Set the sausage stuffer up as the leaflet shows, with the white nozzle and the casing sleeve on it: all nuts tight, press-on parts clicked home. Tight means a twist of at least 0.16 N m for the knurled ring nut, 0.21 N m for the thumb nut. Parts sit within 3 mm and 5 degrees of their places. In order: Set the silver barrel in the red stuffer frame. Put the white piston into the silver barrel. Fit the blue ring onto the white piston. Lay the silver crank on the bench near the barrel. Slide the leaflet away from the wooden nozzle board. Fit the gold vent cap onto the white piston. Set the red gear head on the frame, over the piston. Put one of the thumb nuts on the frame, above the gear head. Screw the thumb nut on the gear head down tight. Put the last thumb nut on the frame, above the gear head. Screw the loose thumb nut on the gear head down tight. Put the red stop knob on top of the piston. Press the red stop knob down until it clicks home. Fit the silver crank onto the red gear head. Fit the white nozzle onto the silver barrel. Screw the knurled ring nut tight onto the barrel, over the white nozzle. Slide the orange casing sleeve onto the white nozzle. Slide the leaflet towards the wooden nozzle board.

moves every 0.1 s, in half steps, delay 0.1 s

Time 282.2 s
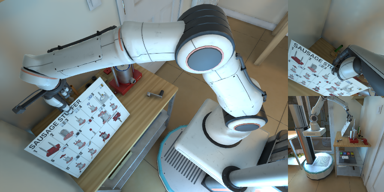C559 R410646324519597485421524556000t522557676i534577678m509578677r486561580l469559572e527550313

R541498472
R543498470
R544498472
R543498470
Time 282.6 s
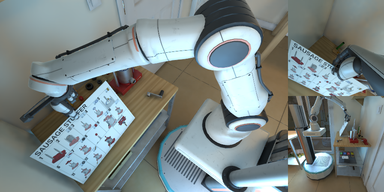C559 R418646317519597485421524556000t522557676i534577678m509578677r486561580l469559572e534545311

R541498472
R538498474
R531498478
R520498486
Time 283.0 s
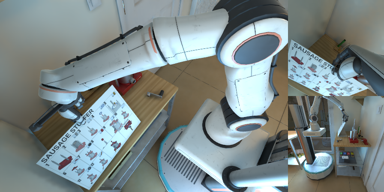C559 R426646312519597485421524556000t522557676i534577678m509578677r486561580l469559572e541541309

R509498496
hold
R503498501
hold
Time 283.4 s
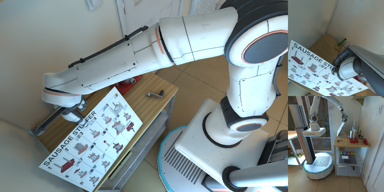C559 R429646309519597485421524556000t522557676i534577678m509578677r486561580l469559572e543541309

Rt501505499i499497499m500497499
Rt501500500i500499500m500499500
Rt500499500i500501500m500501500
Rt500499500i500502500m500502500
Rt500498500i500502500m500503500
Rt500497500i500503500m500503500
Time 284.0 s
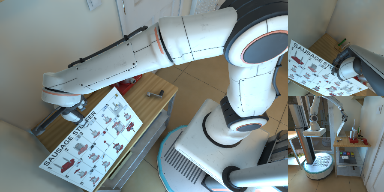C559 R429646309520597485421525556003t522555676i534579679m509580678r486561580l469559572e543541309

Rt500491500i500509499m500509500r500499502l501498504
Rt500486500i501517499m500513500r500497509l500498504
Rt500487500i500518498m500512500r500499507l501498508
Rt500491500i499509500m500506500r500499503l501498506
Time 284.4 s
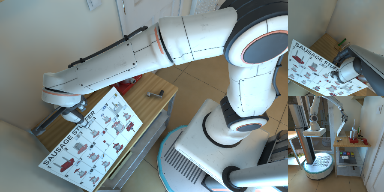C559 R429646309520597485421525556027t522544676i535593678m509592678r486558586l469557576e543541309

Ri499500501r500500503l500500504
Ri499496501l500500503
Ri500497500r500500503
Rr500500503l501500502
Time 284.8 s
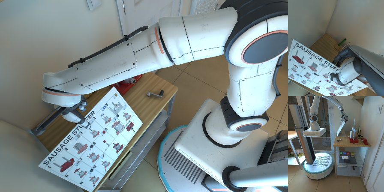C559 R429646309520597485421525556037t522538676i534596678m509595678r486559590l469556582e543541309

Rl501499502
Rr500499502
Rr500499502
R503496501
R501488502
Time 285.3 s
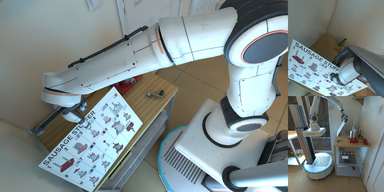C559 R429646309520597485421525556036t522538676i534595678m509595678r486557593l470555585e543541309

R498476504
R496460508
R492446510
R490442510
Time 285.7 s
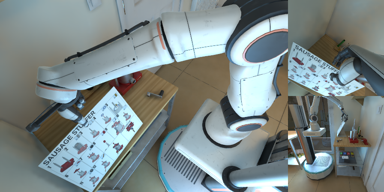C559 R428640310519597485421525556036t522538676i534595678m509595678r486557594l470555585e544540309

R493452507
R496470505
hold
R503496501
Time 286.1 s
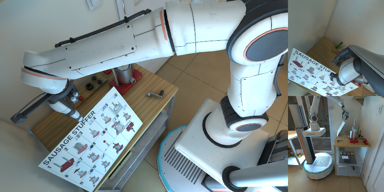C559 R426631312519597485421525556036t522538676i534595678m509595678r486557594l470555585e544540310

hold
hold
Rt500498501i500503501m499499500
Rt499487503i498516504m498490495
Rt499469503i495534503m498473469
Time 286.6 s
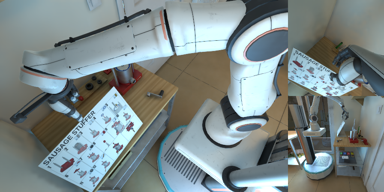C559 R426631312520597485421525556039t521536677i534598679m509594677r486557594l470555585e544540310

Rt500457499i494542498m499471447
Rt501462496i493534495m501484444
Ri492518495m502495463
Rm501499485
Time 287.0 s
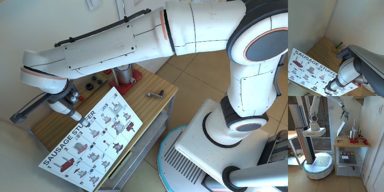C559 R426631312520597485421525556094t521489677i526645678m508563616r486557594l470555585e544540310

Rm500498494
hold
hold
hold
hold
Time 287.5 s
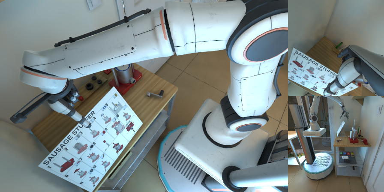C559 R426631312520597485421525556099t522485675i521648676m508561606r486557594l470555585e544540310

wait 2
R508472502500506500500t500505501i500495501
R517442503497512499500t500511501i500486502
R526410506496522501500t500515501i500483502
R526396513496534498500t500513500i500486501
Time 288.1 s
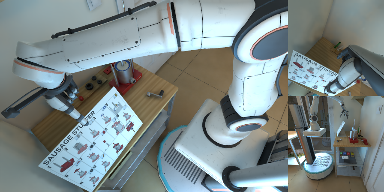C559 R428623312519597482425526561085t522494677i521637678m508561606r486557594l470555585e546539310

R512410531497546499500t500512500i500488500
R492442552499556503500t500512500i500489500
R469490568506558505500t500513500i500489500
R451530577510552508500t500511500i500489496
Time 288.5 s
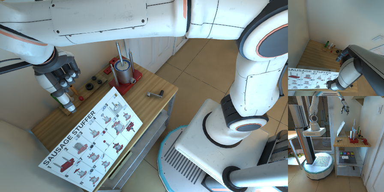C559 R429608318510596476446526580063t522508677i521622678m508561606r486557594l470555585e548539310

R444560577513544508500t500509498i500489490
R445570572514536510500t499509492i501488481
R445578565512530511500t500510484i502489483
R443582561512526511500i502490490
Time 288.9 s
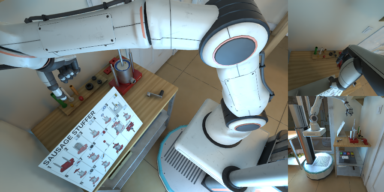C559 R415620336495598483478515596037t522524671i522603662m508561606r486557594l470555585e535544312

R443586554512524511500t501503491i502490497
R444588549511522512500t502506492i501494499
R446592542511518512500t502512494i501495500
R447598539510516510500i500497500
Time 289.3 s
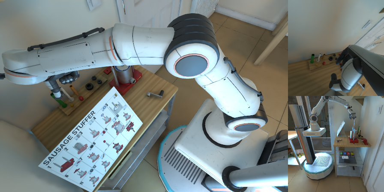C559 R402638347487599492494508600023t523533656i525593656m508561605r486557594l470555585e521554314

R451604534507514510500t501507499
R453604530505512511500t500502500
R457610525505512511500t500501500
R460612520504510509500t500499500m500501500
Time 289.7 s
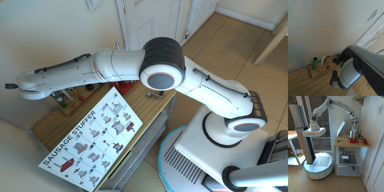C559 R391657354481598497503504600013t524542655i525591657m509561605r486557594l470555585e508568315

R466616514504508509500t500500499i500497499m500501499r500500499l500500499
R472612512503506508500t500502500i500499500m500501500r500499500l500501500
R478596508502504506500i500498499r500500499l500500499
R486572505502502506500i500500501m500500501r500500501l501500500
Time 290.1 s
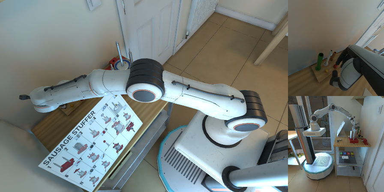C559 R382684358476597501510502600012t524542654i525590656m509562604r486557593l470556585e498585316

R494536502
hold
R503498501i500500499
hold
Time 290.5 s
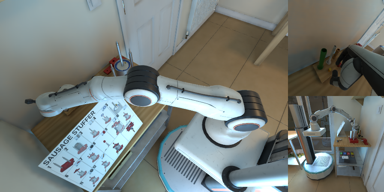C559 R380691358474597502510501599012t524543655i525590657m509562605r486557594l470555584e495592317

hold
hold
R498510504500502500500
R492526506
R488540508
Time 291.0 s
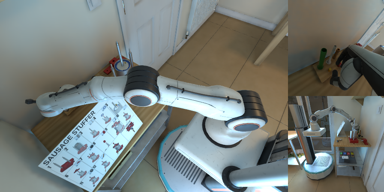C559 R380692358474597502511501599011t524544655i525591656m509562605r486557594l470555584e494593317

R487544506
R489542505
R491538504
R494526502
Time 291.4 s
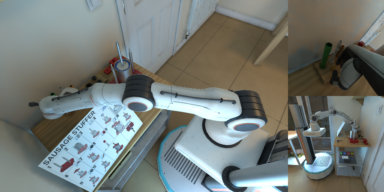C559 R378701359475597502511501599011t524544655i525591656m509562605r486557594l470555584e491604317

R497518499
R500508500
hold
hold
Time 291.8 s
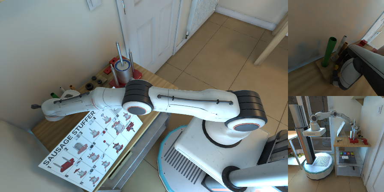C559 R376707360474597502511501599011t524544655i525591656m509562605r486557594l470555584e491610318

hold
Rt500502500i500498500
Rt500504500i500495500
Rt500504500
Rt500503500i500495500
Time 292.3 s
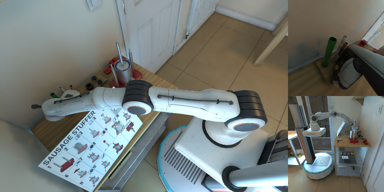C559 R376707360474597502511501599007t524546655i525588657m509562605r486557594l470555584e491610318

Rt500502500i501495500
Rt500502500i501495500
Rt500503500i501495500
Rt500499500i500499500
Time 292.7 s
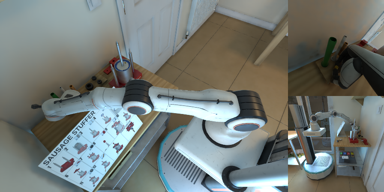C559 R376707360474597502511501599002t524549655i526583657m509562605r486557594l470555584e491610318

Rt500501498i500498498m500500499r500500499l500500499
Rt500504498i500496497m500500496r500500496l500500497
Rt501506497i501495497m500500495l501500496
Rt501505498m500500495r500500496l501501496
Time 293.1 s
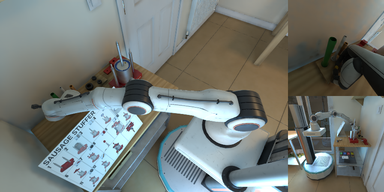C559 R376707360474597502511501599001t524549654i526581656m509562602r486557591l470555582e491610318

R503496501t501505498i501495498m500500495r500500496l501501496
R503486501m500500496r500500496l501501496
R503476501m500500496r499501496l500501497
R502464499m500500496r499501496l500501497
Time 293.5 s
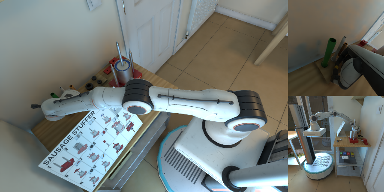C559 R376706360474597502511501599001t525550654i526581656m509562597r486557587l471557578e491609318

R504462499m500500496r500501496l500501497
R503472501m500500496r500501496l500501497
R503488501
Rm500502498r499502498l500501498
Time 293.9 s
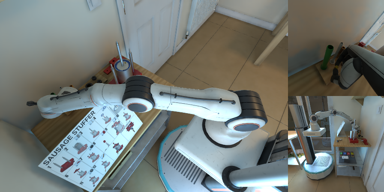C559 R376699360474597502511501599001t525550654i526581656m509562592r486558582l470558574e491604318

hold
R504492499
R514474495499502498500m500501499r500502499
R525450490495506496500
R540426487493508493500
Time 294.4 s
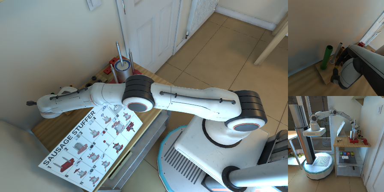C559 R377697359475597502512501599002t525550654i526581656m509564589r486560580l469559572e492602317

R554412487489506488500
R566408491486502483500
R575416497481498479500
R583426508475490471500
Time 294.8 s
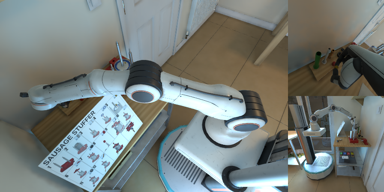C559 R387681356481598496516507598002t525550654i526581656m509565589r486561579l469559572e498585317

R588440522470480467500
R581460536466468468500
R571478550462458470500
R559498564464450476500
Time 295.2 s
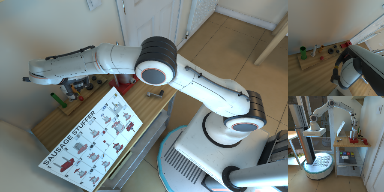C559 R406668359504597475505524597002t525550654i526581656m509565589r486561579l469559572e506573324

R550508575466446482500
R544514581470446492500
R544516589470446499500
R543512590473444507500
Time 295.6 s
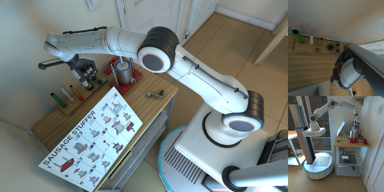C559 R416668371527588460478546586002t525550654i526581656m509564589r486561579l469559572e507577338

R540508586475446513500
R538498583479448522500
R535490583482448530500
R527474578487452538500
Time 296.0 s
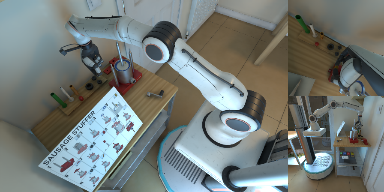C559 R426670392541581459440558555002t525550654i526581656m509565589r486561579l469559572e511581352

R520462574493460546500
R513442571500468553500
R508428565505480557500
R509418559510492556500
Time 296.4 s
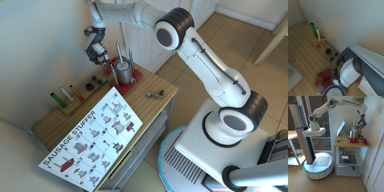C559 R429663409526590466411536527002t525550654i526581656m509565589r486561579l469559572e521576360

R520418554513502554500
R544446543513508544500
R568484531512512528500
R584524510506510513500
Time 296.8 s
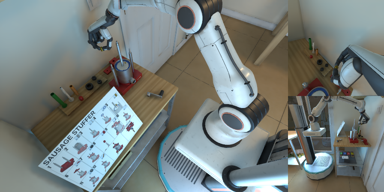C559 R432648421491596474403498526002t525550654i526581656m509565589r486561579l469559572e536561359

R589548487501506502500
R586564472498500494500
R577564464498496489500
R562554462495496489500
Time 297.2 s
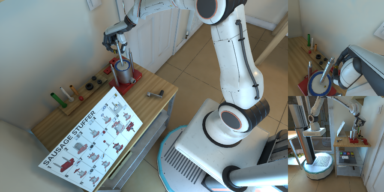C559 R449657421485596478405493530002t525550654i526581656m509565589r486561579l469559572e546553355

R546540468495496489500
R523520484
R507506493
hold
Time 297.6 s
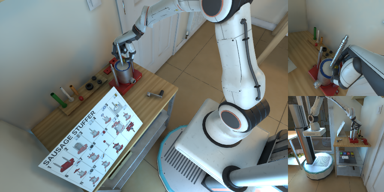C559 R459666415491597476404499528002t525550654i526581656m509565589r486561579l469559572e548551354

hold
hold
hold
hold
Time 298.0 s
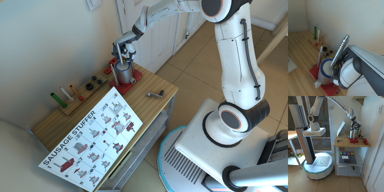C559 R460667415492597475404500528002t525550654i526581656m509565589r486561579l469559572e548551355

R501498497
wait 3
R503498501
R506496501
R508496502
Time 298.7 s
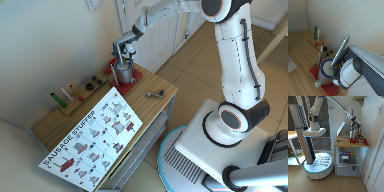C559 R460667414492597475404500528002t525550654i526581656m509565589r486561579l469559572e548551354

R508496502
hold
hold
hold
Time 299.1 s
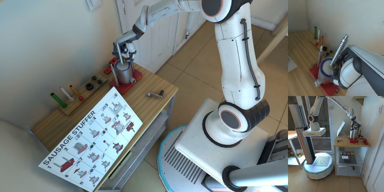C559 R460666415493597475404500527002t525550654i526581656m509565589r486562580l469559572e548551355

R504500499
R504504499
R504506499
R505508497
R505510497
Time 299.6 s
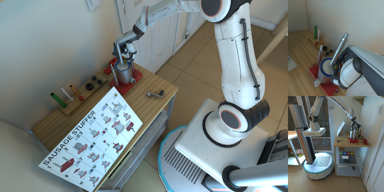C559 R461667415493597475404500527002t525550654i526581656m509565589r486562579l469559572e548552355

R502496499500500500500
hold
R502494496501502502500
hold
